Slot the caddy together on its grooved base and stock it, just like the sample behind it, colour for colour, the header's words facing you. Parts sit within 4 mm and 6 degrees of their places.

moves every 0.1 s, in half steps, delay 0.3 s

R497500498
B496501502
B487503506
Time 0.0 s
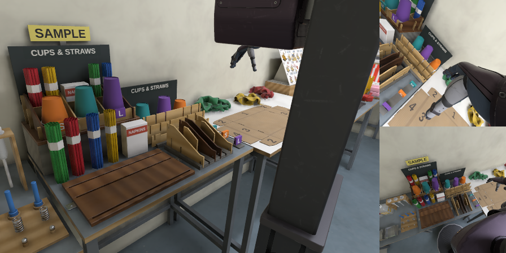C523 R556538499500600500420500559081t513490603i518589604m503590605r489590602l476588586e611446459

B474506512
B461509518
B450512523
B445513525
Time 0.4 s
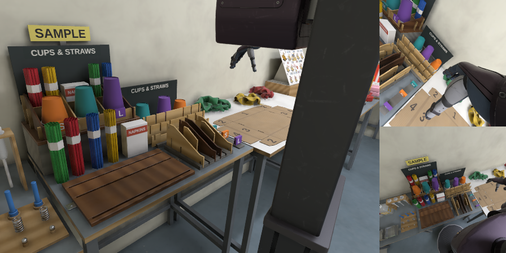C523 R556539497500600499419501558081t513490603i518589604m503590605r489590602l476588586e613446457

B442514526
B443513526
B447512524
B457510520
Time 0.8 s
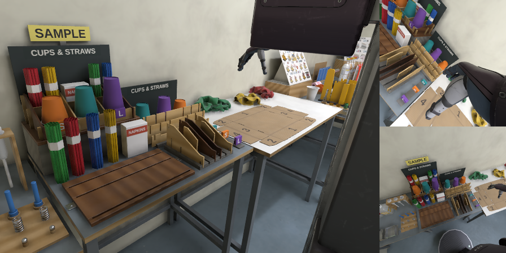C523 R563538479500600500415500552081t513490603i518589604m503590605r489590602l476588586e622446444

B467508516
B480505510
hold
hold
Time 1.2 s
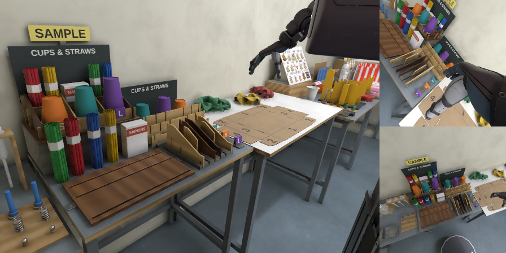C523 R570538464500600500412500547081t513490603i518589604m503590605r489590602l476588586e630446434

hold
hold
hold
hold
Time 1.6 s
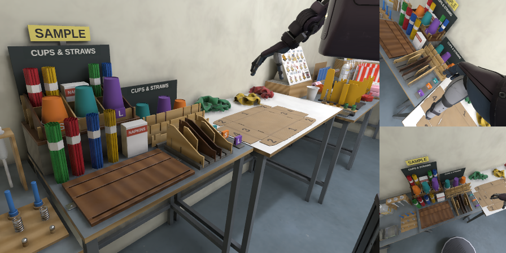C523 R569538465500600500411500546081t513490603i518589604m503590605r489590602l476588586e631446434

hold
R497500500
hold
hold
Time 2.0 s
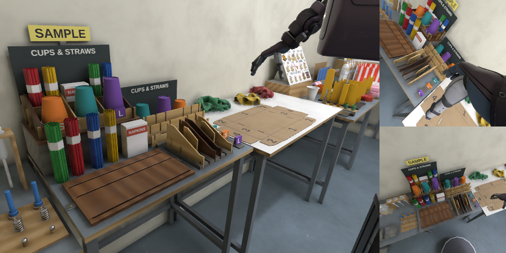C523 R570538464500600500411500546081t513490603i518589604m503590605r489590602l476588586e631446433

hold
hold
R497498497e496496499
Re491494498
Re488492496
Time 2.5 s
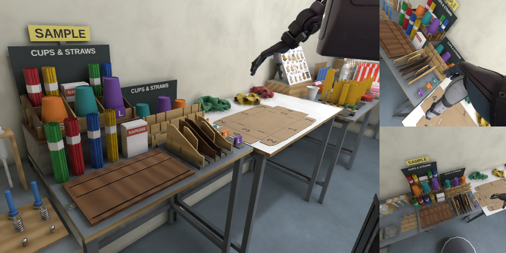C523 R570538464500600500411500546081t513490603i518589604m503590605r489590602l476588586e631446433

Re484490495
Re479488494
R498498499e474486491
Re469484488
